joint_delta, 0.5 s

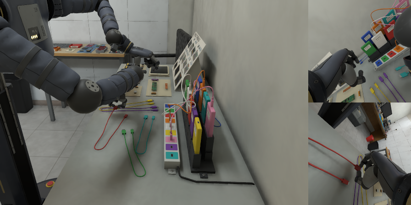R joints 50 -1 -82 74 92 -73 -107, 335 166 776, 6 34 -94, -97 24 3, 3, tips 18 33 106, 18 60 108, 6 43 64, -10 41 57, -21 41 52. L joints 91 68 -123 134 4 -59 96, 483 245 918, 32 1 -95, -94 8 -32, 14, tips 17 -26 106, 17 -68 108, 6 -43 74, -10 -40 66, -22 -39 59. Torso joints 705. Base. Camera 536 -781 1265, -3 90 -44, 100 4 1

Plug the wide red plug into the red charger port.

R464590602560617554673497t500507497i502490494m500502498r499502498l500501499 L502445500504455529427501t500500500i500500500m500500500r500500500l501500500 T499 B500500500
